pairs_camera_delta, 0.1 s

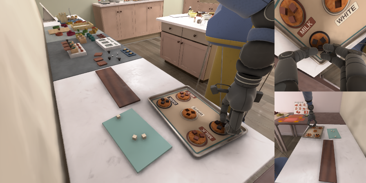R 317 120 531, 5 82 58, 38 -55 74, 9, tips 0 -18 159, 15 17 160, -15 12 159. Camera 1219, -5 -82 -58

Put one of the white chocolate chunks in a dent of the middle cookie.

grip=+3 thumb thumb_x=+0 thumb_y=+0 thumb_z=+0 index index_x=+0 index_y=+1 index_z=+0 middle middle_x=+0 middle_y=+4 middle_z=+1
